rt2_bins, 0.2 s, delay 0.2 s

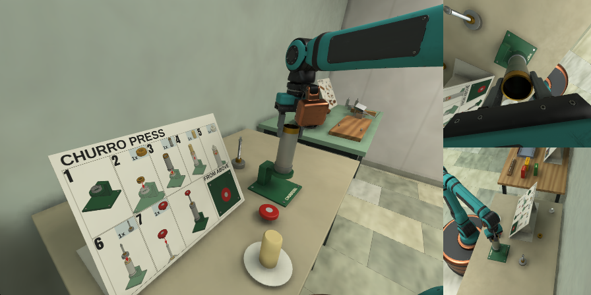R 461 -136 219, 0 0 -100, -59 -81 0, 54. Base. Camera 122 420 435, 70 -58 -41, -62 -79 5

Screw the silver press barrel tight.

0 128 128 128 128 128 87 154 128 128 128
